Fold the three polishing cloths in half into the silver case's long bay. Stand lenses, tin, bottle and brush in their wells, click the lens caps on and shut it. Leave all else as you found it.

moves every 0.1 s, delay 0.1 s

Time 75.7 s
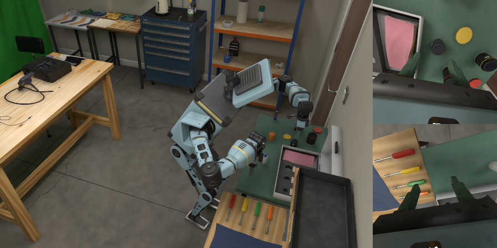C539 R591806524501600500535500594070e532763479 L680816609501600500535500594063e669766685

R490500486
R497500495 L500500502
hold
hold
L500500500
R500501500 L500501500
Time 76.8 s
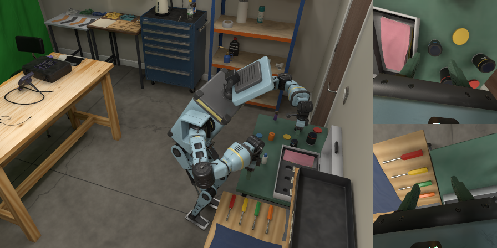C539 R588807519500600500535500594070e523762479 L680817611500600500535500593063e668764687

Re498489502 L499502500e497489499
Re498486503 Le496486499
Re498484503 Le496484498
R500502501e498486503 Le496487498
Re498486504 L500501500e495487498
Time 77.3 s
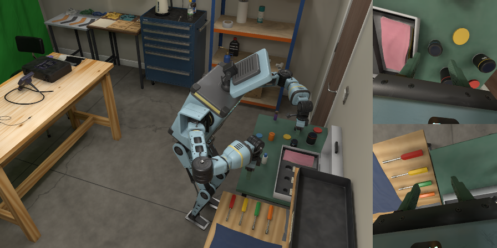C539 R588807519500600500535500594070e522755480 L680817611500600500536500593063e667757687

R500500500e498483505 Le494484497
R501499500e498482506 L500500500e493483497
R500500500e498482507 Le492483496
Re498484506 L500500500e493485496
R500500500e498488505 L500500500e494489497
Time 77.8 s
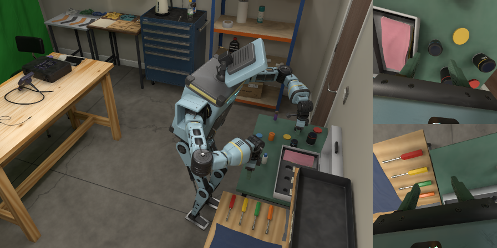C539 R588806519500600500535500594070e520746483 L680816611500600500536500593063e664748685

R500500500e499493503 L499500500e496494498
Le498495500
hold
hold
hold
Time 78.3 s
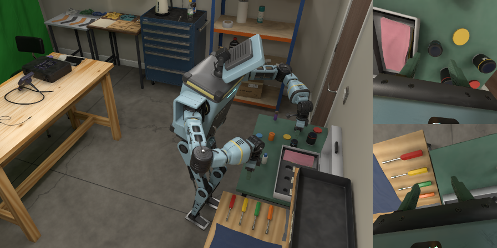C539 R588807519500600500535500594070e520743484 L680817611500600500536500593063e662745684

hold
hold
L501499501
L501499504 B500499498
L501499507500499500500 B501497496
L501499510 B502495494
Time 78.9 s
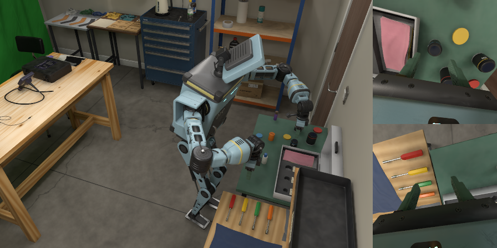C539 R587806518500600500536500593070e520742484 L680817612500600500536500593063e662745685

L502500514500498500500 B503494493
L503500518500498500500 B503493491
L503500522500498500500 B504491488
L503499524500497500500 B504490486
L503499526500497500500 B505488485
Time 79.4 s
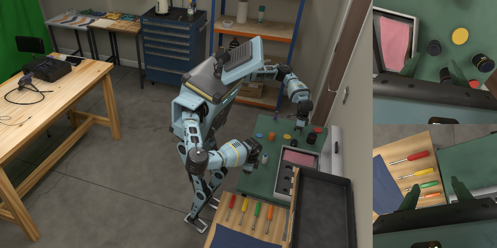C539 R583806513500600500539500592070e515742481 L680817612500600500536500593063e662745685

L504499529500497500500 B505487484
L504500531500496500500 B505486483
L504500533500496500500 B505486482
L504500535500496500500e490495529 B506485481
L505499535500496500500 B506485480
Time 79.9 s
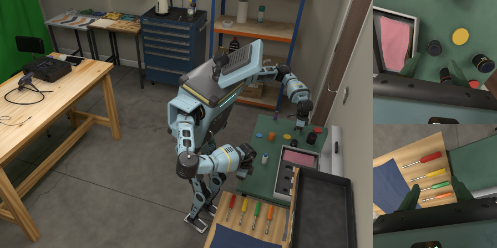C539 R574806502500600500545500589070e504742476 L680817612500600500535500594063e660745685

L505499535500496500500 B506485480
L504501536501496500500 B506485480
L504500536500496500500 B506485480
L504500535500496500500 B506485481
L504500533500497500500 B506485482
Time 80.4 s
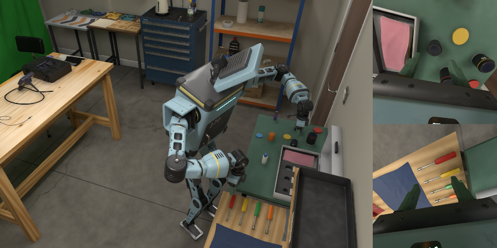C539 R563806492500600500551500586070e491742470 L680816612500600500535500594063e657743683

L504500531500497500500 B506486483
L504499529500497500500 B505487483
L504500528500497500500 B505488484
L503500526501497500500 B504490486
L502500522501497500500 B504491488
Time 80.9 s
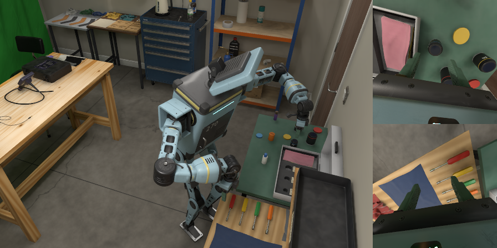C539 R553806483500600500557500582070e480742466 L680816611500600500536500593063e652743681

L502500518500498500500 B503492490
L502500515 B502494492
L502500511500499500500 B502495494
L502500508 B502497496
L501500503500499500500
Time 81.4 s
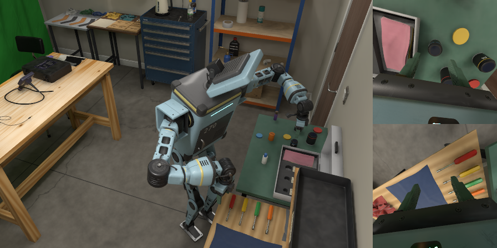C539 R548806479500600500559500581070e474742464 L680816611500600500536500593063e649742679

hold
L500500501
L500500501
hold
hold
